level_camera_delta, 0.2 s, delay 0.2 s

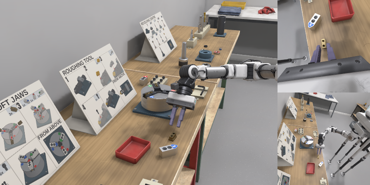R 143 631 1018, -29 77 -57, -89 -1 45, 20. Base. Camera 688, 0 43 90, 100 1 0

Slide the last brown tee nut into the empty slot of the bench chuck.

R497511490500500500500
